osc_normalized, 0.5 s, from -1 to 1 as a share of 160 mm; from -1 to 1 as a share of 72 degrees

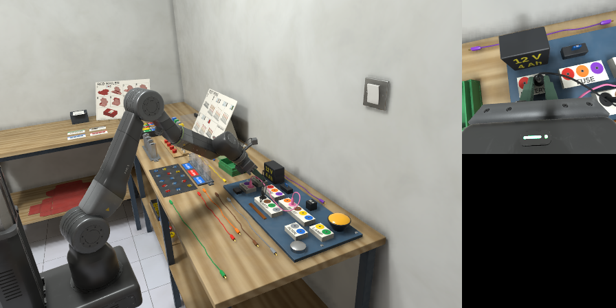R 755 50 850, 61 -14 -78, -23 -97 0, 20. Base. Camera 52 -1012 1483, 44 81 -38, 87 -49 -6

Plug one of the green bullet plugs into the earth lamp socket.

[-0.254, 0.066, 0.328, 0.002, 0.032, -0.007, 0.64, 0.000, 0.000, 0.000]
